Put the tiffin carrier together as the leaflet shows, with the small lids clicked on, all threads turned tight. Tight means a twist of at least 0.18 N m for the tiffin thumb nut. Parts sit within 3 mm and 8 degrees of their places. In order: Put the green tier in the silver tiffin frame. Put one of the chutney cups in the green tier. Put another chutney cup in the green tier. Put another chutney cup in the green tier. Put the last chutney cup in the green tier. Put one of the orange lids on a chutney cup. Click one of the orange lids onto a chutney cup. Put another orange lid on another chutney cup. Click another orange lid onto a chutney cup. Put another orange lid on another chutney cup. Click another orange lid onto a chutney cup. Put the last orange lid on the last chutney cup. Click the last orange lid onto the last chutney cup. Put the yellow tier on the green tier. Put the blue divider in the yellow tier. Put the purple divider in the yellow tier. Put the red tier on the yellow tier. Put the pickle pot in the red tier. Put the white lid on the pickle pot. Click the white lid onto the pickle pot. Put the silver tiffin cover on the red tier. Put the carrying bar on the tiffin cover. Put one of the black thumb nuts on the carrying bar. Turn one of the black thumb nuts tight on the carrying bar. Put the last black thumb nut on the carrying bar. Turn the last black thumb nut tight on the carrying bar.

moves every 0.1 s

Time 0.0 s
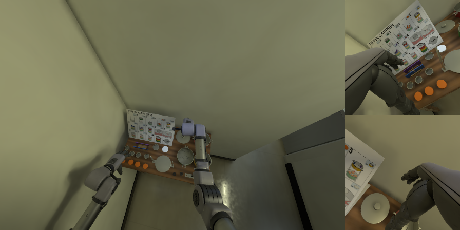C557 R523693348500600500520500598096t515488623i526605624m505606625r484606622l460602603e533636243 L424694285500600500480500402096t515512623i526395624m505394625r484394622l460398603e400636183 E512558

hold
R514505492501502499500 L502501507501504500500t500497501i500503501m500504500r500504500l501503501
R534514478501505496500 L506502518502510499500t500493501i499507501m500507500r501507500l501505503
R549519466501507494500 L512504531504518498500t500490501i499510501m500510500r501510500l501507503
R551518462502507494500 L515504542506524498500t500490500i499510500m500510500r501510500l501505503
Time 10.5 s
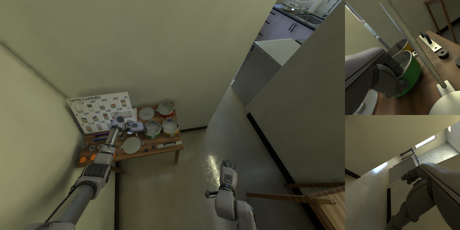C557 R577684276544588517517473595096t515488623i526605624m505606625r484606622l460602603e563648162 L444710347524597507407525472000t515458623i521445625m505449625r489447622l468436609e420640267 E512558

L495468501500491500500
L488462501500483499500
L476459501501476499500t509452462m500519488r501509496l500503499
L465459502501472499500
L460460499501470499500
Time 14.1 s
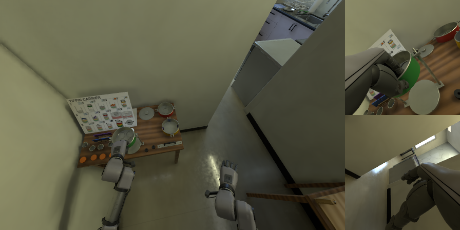C557 R577684276544588517517473595096t515488623i526605624m505606625r484606622l460602603e563648162 L430680310492595530519530407000t516458623i521445625m505449625r489449621l469439609e433652193 E512558

L500501497l497502500
L498502498l497501500
L498503499l497502500
L500503500l497502500
Ll497502500
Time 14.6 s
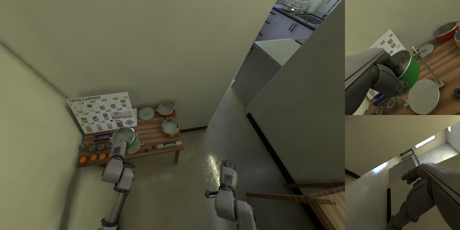C557 R577684276544588517517473595096t515488623i526605624m505606625r484606622l460602603e563648162 L430681310492595530519531407000t516458623i521445625m505449625r489449621l469439609e433652192 E512558

L501501500l497502500
Lt508453465l497502499
Ll497502499
Ll496502500
L500497500l496500500
L500491500i497534478l496501500
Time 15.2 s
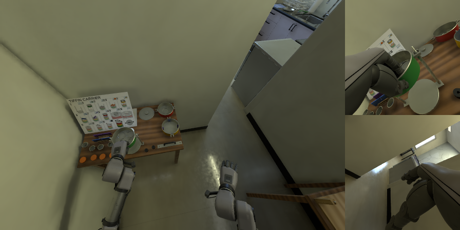C557 R577684276544588517517473595096t515488623i526605624m505606625r484606622l460602603e563648162 L430681310492595530519531407000t516458623i521445625m505449625r489449621l469439609e433652192 E512558

L500489500l496501500
L500492500l496501500
Ll496502500
Ll496502500
Ll496502500
Ll496502500
Ll496502500
L499499501l496502500
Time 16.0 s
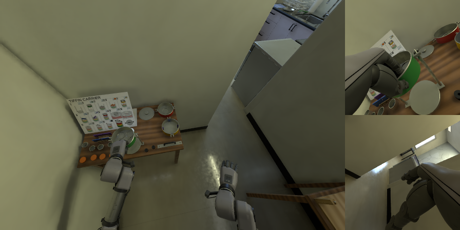C557 R577684276544588517517473595096t515488623i526605624m505606625r484606622l460602603e563648162 L430678309493595529519530407000t516458623i521445625m505449625r489449622l469438609e433652193 E512558

Ll496502500
Ll496502500
Ll496502499
Lt508454466l496502499
Ll495501500
L500500500500501499500l495500500
